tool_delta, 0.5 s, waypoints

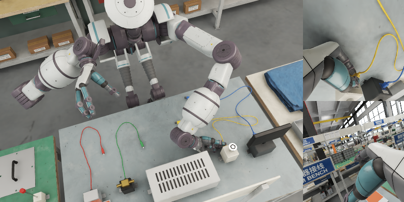R -231 731 472, 60 50 -63, -51 -37 -78, 119, tips 21 -14 152, 30 130 154, 6 130 155. L 272 1170 468, 99 8 -7, 8 -100 -1, 0, tips 25 -45 152, 24 -76 155, 9 -56 79. Camera 1214, -6 84 54, 100 8 0

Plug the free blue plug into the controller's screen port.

R500500500 L563537451522464493504t499504501i500499499m500500506
